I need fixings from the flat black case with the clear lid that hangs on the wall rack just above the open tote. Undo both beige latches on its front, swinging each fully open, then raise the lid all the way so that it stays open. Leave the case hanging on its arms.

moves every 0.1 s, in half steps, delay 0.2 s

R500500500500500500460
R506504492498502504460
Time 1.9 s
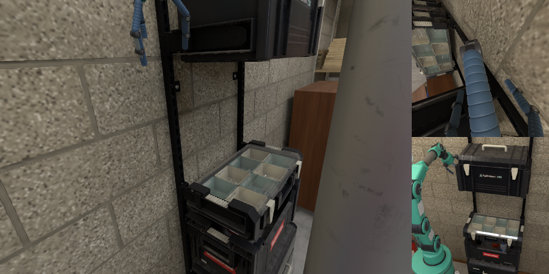C521 R469493401491582556401500484128e582445289

R516512478496508510460
R528520464494512516460
R536528452492516520460
R542536444490520524460
R546540440488522526460
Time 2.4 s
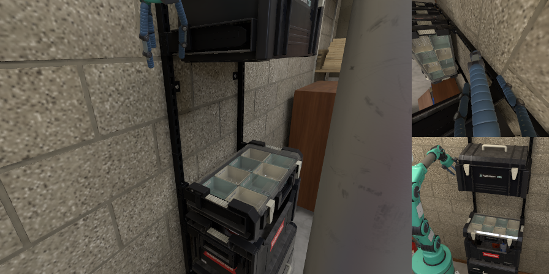C521 R474498394487583554401489492083e590446284

R550542440484522526460
R550542440484522526460
R550544442484524526469
R550546442482524524500
R550548448482524522500
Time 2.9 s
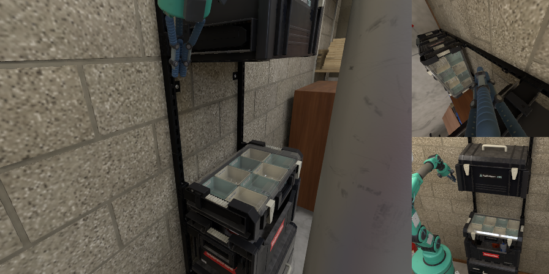C521 R487509379477584548407466515002e608452270

R550548450482524522500
R552548450482524522500
R550548454480524522500
R550552460480526520500
R550550462480526520500
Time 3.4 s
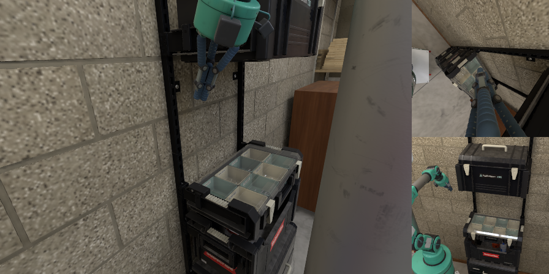C521 R500522366468586541422452540002e622461255

R550552466482528518500
R550552468482528518500
R548554474482528518500
R548554478482528516500
R548554482482528516500
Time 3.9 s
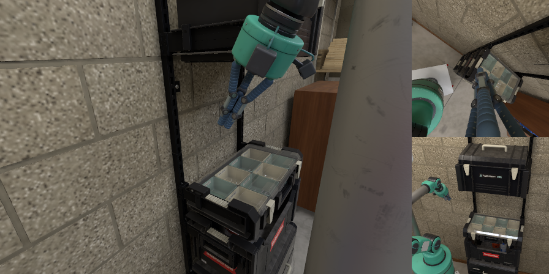C521 R513536357462585535445448565002e626472235

R546552488482530516500
R542552492482530514500
R542552494482530514500
R542552498484530514500
R540550500484532512500
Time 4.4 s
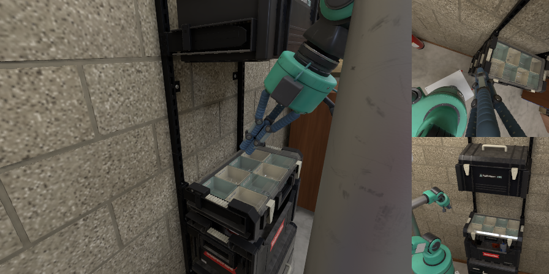C521 R524550354457585532473454585002e611479215

R540550506484532512500
R538550508484532514500
R536548510486532514500
R536548514486532512500
R534548518486532512500
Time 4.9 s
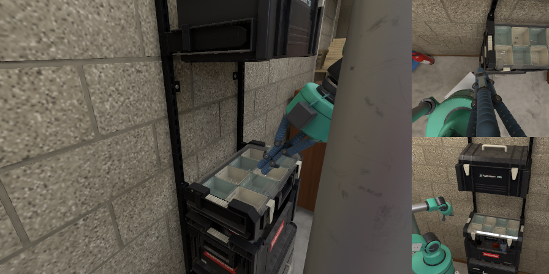C521 R534563355455583533504465594002e586481206

R532548520486532514500
R532546522486532514500
R532548524486534514500
R532546526486532514500
R530546528486532516500
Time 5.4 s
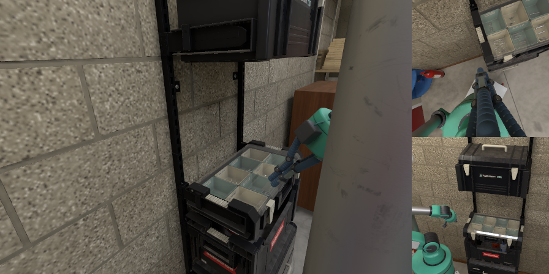C521 R543575361454582535534480592002e565476214

R528546532486532514500
R528546532488532514500
R526546534488532516500
R526546538486532518500
R526544540486530518500
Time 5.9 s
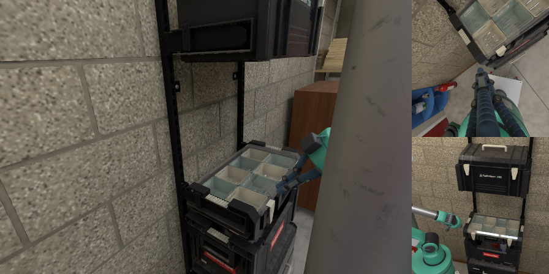C521 R550588369452579538560499580002e556467233

R524546542486530518500
R524546544486530518500
R524546546486530518500
R522542546486526516500
R518536540488522514500
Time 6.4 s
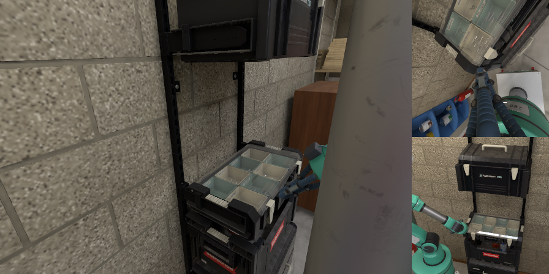C521 R557601381448576540578523557002e559460261

R514528532492518512500
R510520524494514510500
R504512512496508506500
R502504508
R500500502
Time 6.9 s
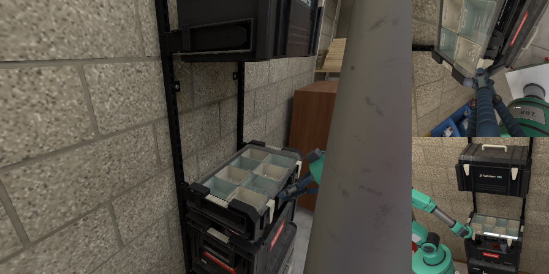C521 R560607388446574541582534546002e565458277

Re472568432
hold
hold
R498500500
R488504502
R476510506
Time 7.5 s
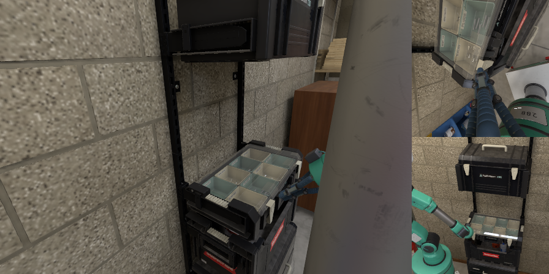C521 R559607388447574541582534546002e565458278

R464516518
R460520528
R468520524
R482518514
R492516506
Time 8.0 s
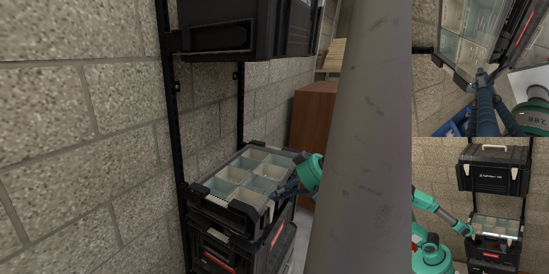C521 R551611392447574541582534546002e569459282

R498516502
R502510498
R508508494
R514510488
R520512484
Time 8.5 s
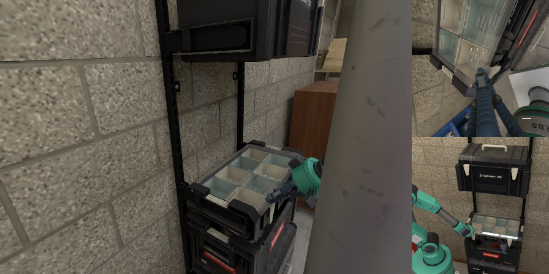C521 R551614393446573542582534546002e570461284

R526518478
R528524478
R528528478
R526532480
R524536480
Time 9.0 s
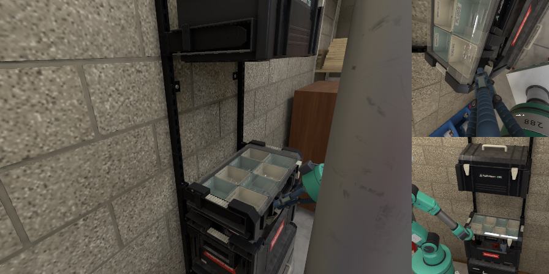C521 R558618387446573541582534546002e569462285

R522536482
R518538484
R516538488
R512534490
R508528494
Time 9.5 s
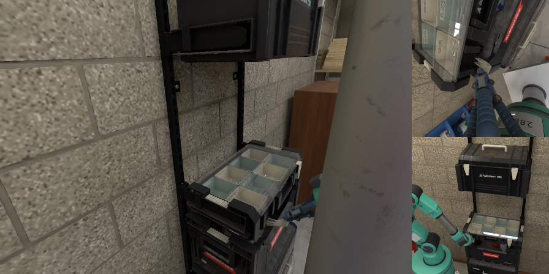C521 R564626383446573542582534546002e571465291

hold
R500506500
hold
hold
R508482506500502500510
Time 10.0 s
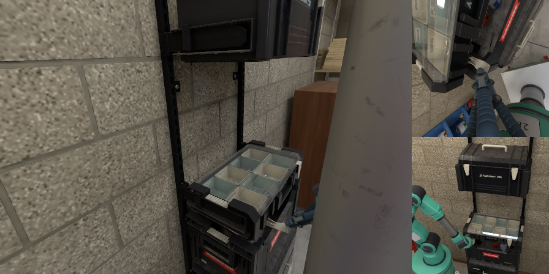C521 R565630382447574541582534546002e572466294

R518464514500502500506
R532452532500504500500
R544452550500504502495e508482514
R552454566502506502500
R556460576502506502500
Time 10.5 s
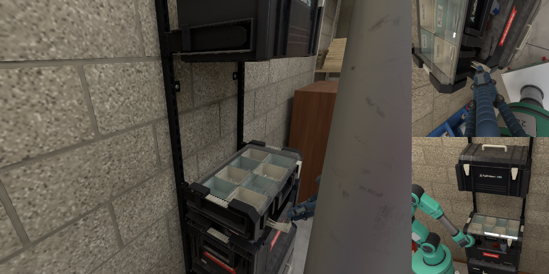C521 R571621388448574543583534544007e572463293

R558468580502506500500
R560470584502506500500
R558474584502506502500
R558478586502506502500
R560482586502506500500
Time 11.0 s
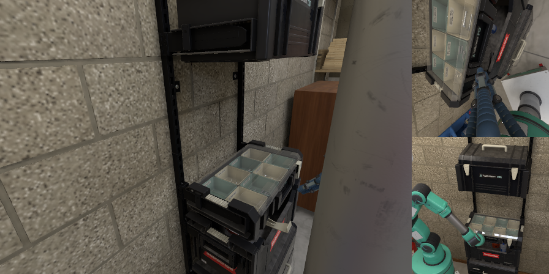C521 R586613409449572546585535540002e580462305

R558482586502508500500
R558484588504508500500
R558486588504508500500
R558486588504508500500
R556488586
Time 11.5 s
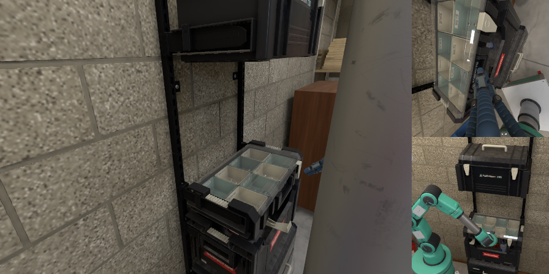C521 R601609432450571549586535536002e590464321

R550490578502506500500
R542492566502506502500
R530494548504506500500
R522494532
R512496518502502500500
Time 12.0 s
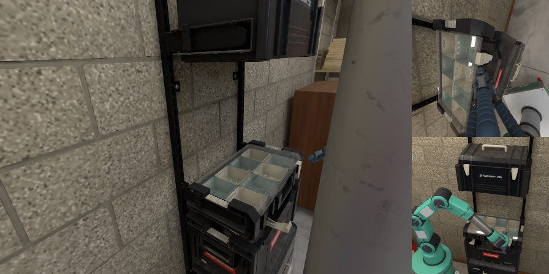C521 R613607451452571552587536533002e598468333

Re504494508
R500500500
hold
hold
hold
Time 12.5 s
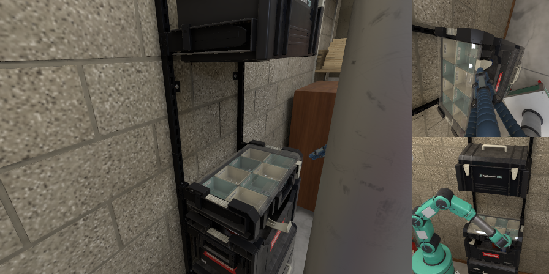C521 R615606453452570553588536532002e599468335

R480508514
R460516530
R450522538
R456520532
R468520522
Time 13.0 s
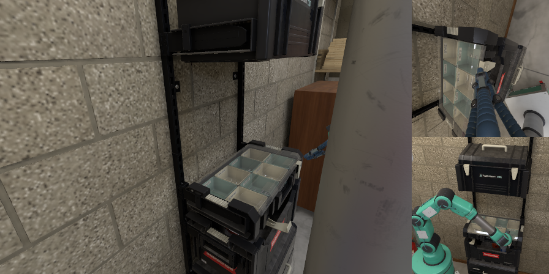C521 R607610458452570552588536532002e597469338

R480520516
R492518506
R498516500
R502510498
R506510496
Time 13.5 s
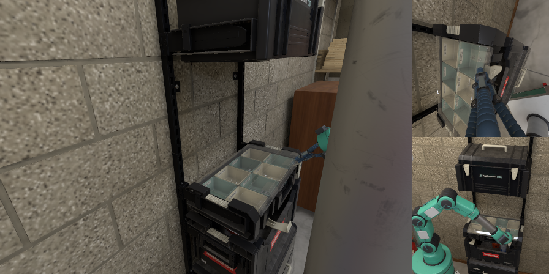C521 R603614461452570553588536532002e597472342

R514512490
R522514482
R528518478
R528522478
R526530478
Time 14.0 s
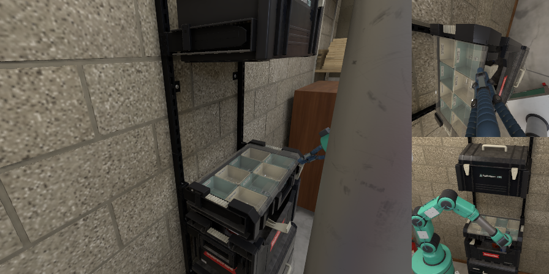C521 R608615458452570553587536533002e599472341

R526534478
R524536480
R522536482
R518538486
R514540488
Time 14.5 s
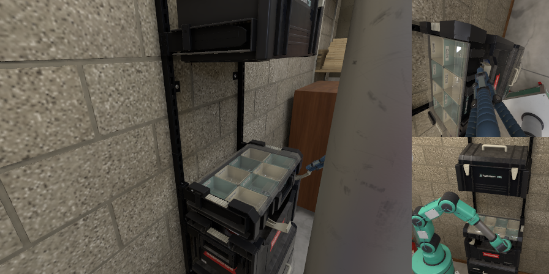C521 R615623452452570553588536532002e604475342

R510536492
R506528494
R502516498
hold
hold
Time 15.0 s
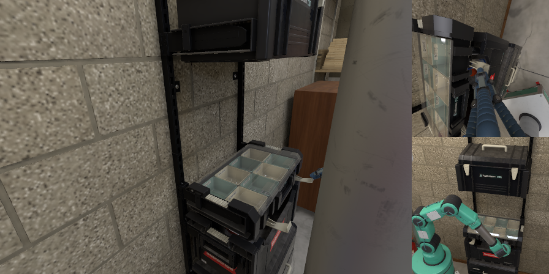C521 R618630450452570553588536532002e607479344

R494488486502498502510
R486472468504496504500
R468468448508492508500
R450476434510490510500
R434488426510488512500
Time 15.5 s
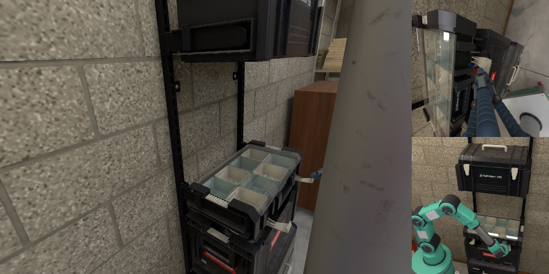C521 R615626444448567554586537536003e605477339

R422496424512488512500
R426504436510490512500
R432508450508490512500
R446506466508492510500
R462508480506494506500
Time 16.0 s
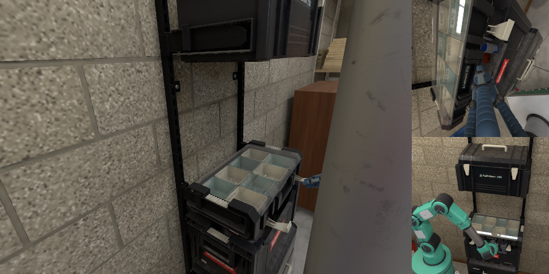C521 R597625427438556554578541547012e600476331

R480504488502496504500
hold
hold
hold
R480500516502500502500
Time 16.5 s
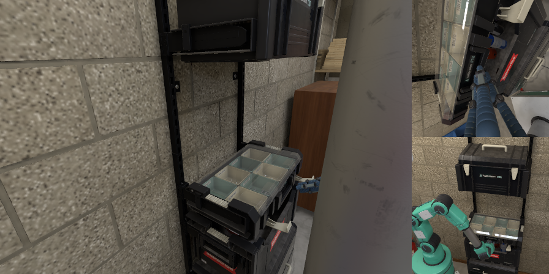C521 R591626424435553554576542550012e600477331

R460500532504500506500
R454498534
R466494526502500502500
R478486514504500502500
R490478508504500504500
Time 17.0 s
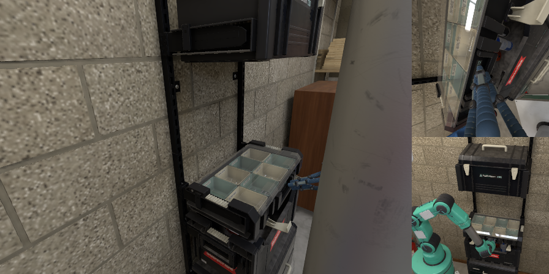C521 R584625430433551555574543551012e598479334

R496464502504500506500
R494450504506500508500
R490438510508500510500
R484428514510500510500
R474418522510500510500
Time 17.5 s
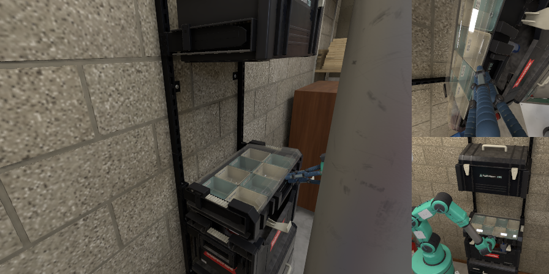C521 R582616431431544557572545552012e595476330

R466412526510498512500
R462410530510498512500
R456410534510498512500
R450414538510500514500
R446418544510500514500
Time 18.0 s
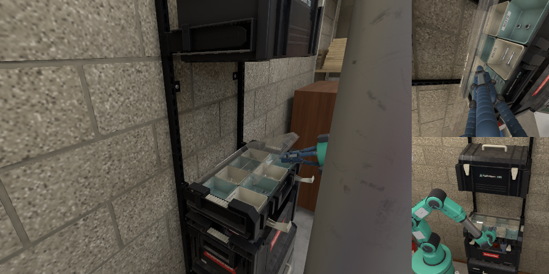C521 R573593438427533560568547557012e588470323

R440424548510500512500
R434430552510498512500
R430440554510498512500
R428448558508500512500
R424458560508500510500
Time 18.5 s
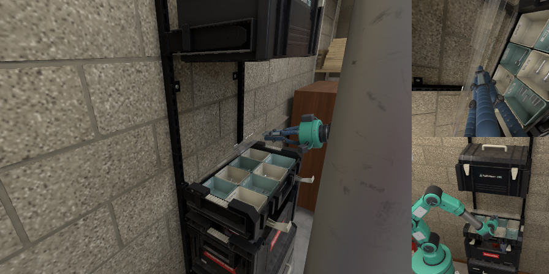C521 R557574451424520561562549561012e583468322

R422466562508500508500
R424478562506500508500
R424486558504500506500
R430496554504500504500
R436502550504500504500
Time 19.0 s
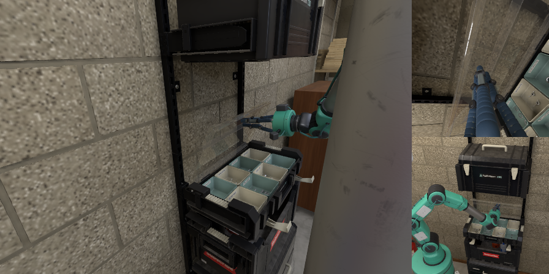C521 R535566468422511561558550565012e579470329

R444506544
R454510538
R464510528
R472510524500500500500
R478506518
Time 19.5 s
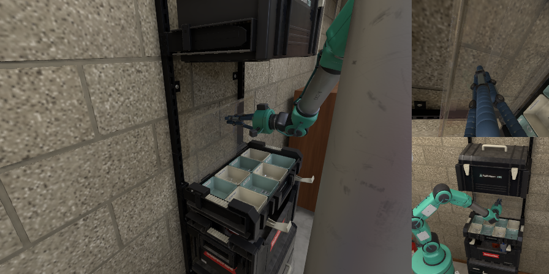C521 R523567477422509561557550565012e575473338

R484504514
R490500506
hold
Re502488514
hold
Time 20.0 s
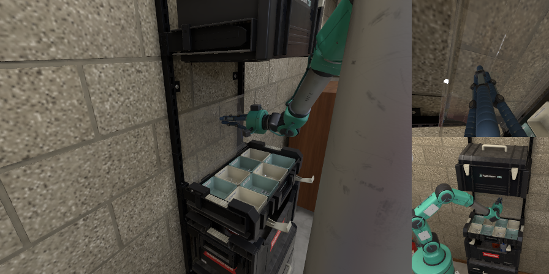C521 R519568480421509561557550566012e574475341

hold
R518500486500500500528
R538504470500500500540
R558506454500500500540
R568508446500500500540
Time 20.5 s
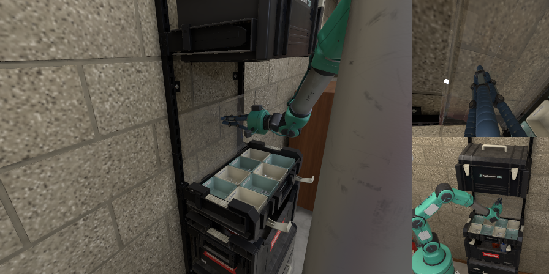C521 R523568477422509561557550565012e575473340

R578508440496500498540
R584512434492500492540
R586512432488502486540
R586512432484502482540
R586512432482502478540
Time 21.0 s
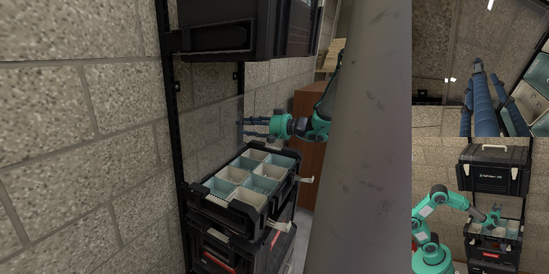C521 R543571461423516562560550562052e580469328

R588514432482502478540
R588512434482502478540
R588514434482502478536
R588512432482504478500
R588512432482504478500
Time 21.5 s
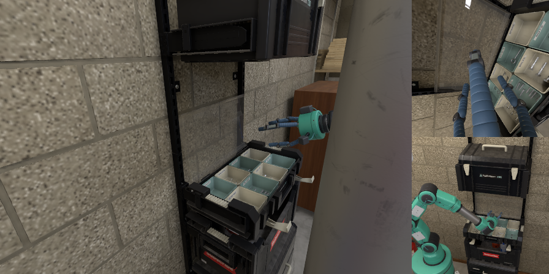C521 R566575444429538560570547553092e580462312

R578510440484502480500
R566510452486502484500
R550506462488502488500
R536504472490502490500
R518504486
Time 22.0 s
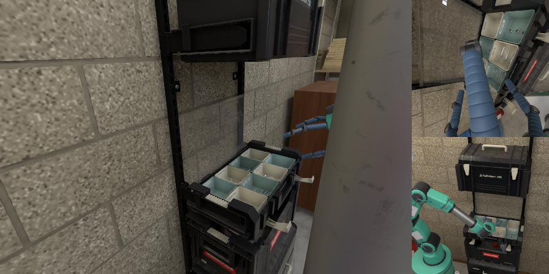C521 R585577429438554557578542546128e577458302

hold
hold
hold
hold
hold
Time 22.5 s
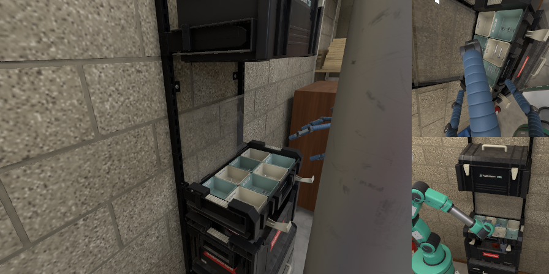C521 R587578428439557555580541544128e577458301

hold
hold
hold
hold
hold
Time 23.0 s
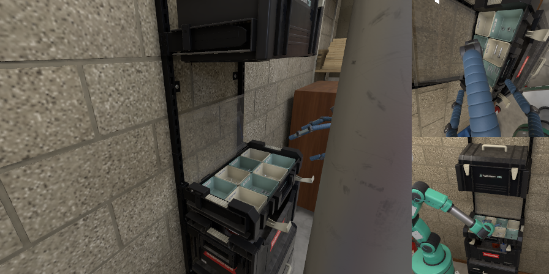C521 R587577428439557555580541544128e577458301

hold
hold
hold
hold
hold
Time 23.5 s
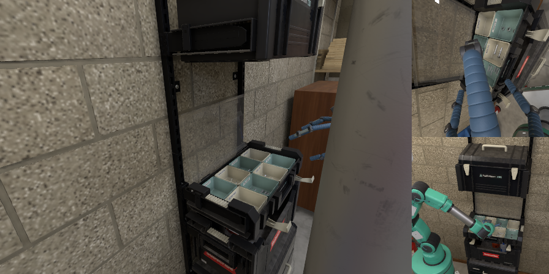C521 R587577428439557555580541544128e577458301

done
